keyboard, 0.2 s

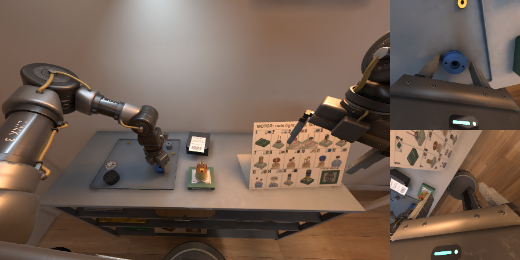R 299 251 195, 0 100 0, 70 0 -71, 110. L -170 561 348, 0 100 0, 81 0 -58, 72. Base. Camera 590, 0 67 74, 100 0 0

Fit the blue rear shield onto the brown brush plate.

L> a1 f2
